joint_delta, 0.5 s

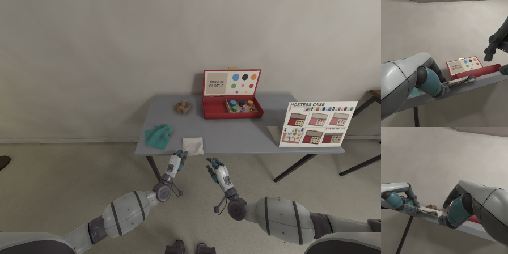R joints 27 54 -82 111 -92 -61 142, 465 -108 36, 77 44 -46, 52 0 86, 14, tips 22 34 153, 23 82 155, 9 54 93. L joints 14 37 -56 101 -105 -42 145, 541 34 15, 77 -46 -43, -50 -2 -87, 0, tips 21 -45 154, 25 -65 155, 9 -56 79. Torso joints 554. Base. Head 0 48. Camera 126 0 733, 67 0 -74, 0 -100 0

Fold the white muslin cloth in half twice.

R500500500500500500500501t499500499i500500500m500500500 L504497497489495498508506t501506500i499486500m500502514 B500500500 E500500
